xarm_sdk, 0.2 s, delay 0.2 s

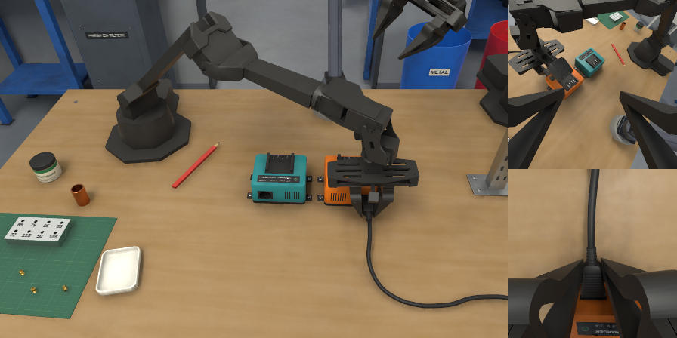R 377 4 28, 1 4 -100, -11 -99 -4, 20. L 186 61 264, 21 -65 -73, -84 -51 21, 66. Camera 897 -180 617, -74 -3 -67, 2 100 -7
right.set_servo_cartesian([377.0, 3.7, 27.8, -177.6, -0.2, -6.6])
right.set_gripper_position(262)
left.set_servo_cartesian([185.7, 61.4, 264.3, 164.1, -40.7, -48.1])
left.set_gripper_position(850)

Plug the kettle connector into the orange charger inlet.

right.set_servo_cartesian([379.1, 2.6, 31.3, -177.8, -0.3, -6.7])
right.set_gripper_position(777)
left.set_servo_cartesian([185.8, 61.3, 264.1, 164.1, -40.6, -48.2])
